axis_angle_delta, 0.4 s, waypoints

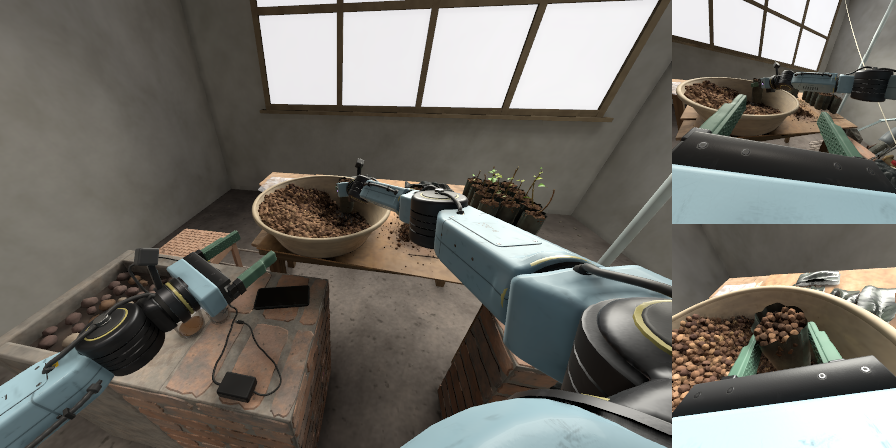R 745 -558 132, 85 -36 -37, -39 -92 1, 61. L 469 -113 222, 33 -94 10, -94 -33 0, 100. Camera 94 -51 498, 69 -48 -54, -57 -82 0

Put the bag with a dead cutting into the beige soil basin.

right position: 0.0 0.0 -0.6; rotation: -0.46 -0.84 0.28 0.1; gripper: 5.6
left position: 0.0 0.0 0.0; rotation: -0.24 -0.43 0.87 0.1
